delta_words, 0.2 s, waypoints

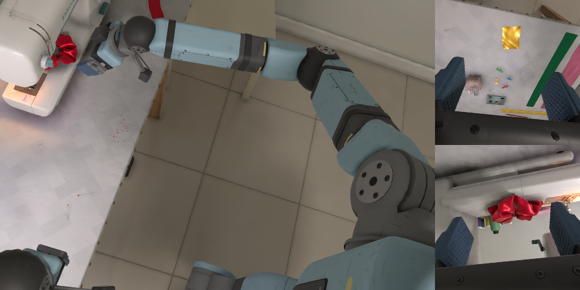R -138 897 599, -64 75 18, -27 0 -96, 94. L -142 724 42, 0 100 0, -26 0 -96, 94. Camera 1775, 17 91 38, 98 -18 0

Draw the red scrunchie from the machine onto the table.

R left 19 down 5 away 2 tipaway 1 tipleft 5 L right 0
